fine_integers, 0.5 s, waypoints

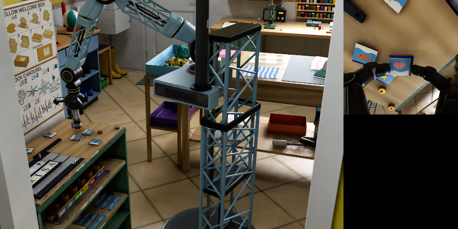R 623 306 54, 4 -3 -100, 78 -63 5, 41, tips 0 -33 158, 30 117 163, 0 32 160, -30 117 163. Base. Camera -979 1643 978, 55 -74 -40, -80 -59 -1
62326,30575,5363,27924,13307,381,4134,0,-3314,15784,3034,11740,16284,0,3150,16024,-3034,11731,16334,0,0,0

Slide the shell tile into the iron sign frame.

54414,38832,6009,19078,24495,606,3817,0,-3192,15808,3034,11763,16265,0,2954,16042,-3034,11745,16305,4,4,0
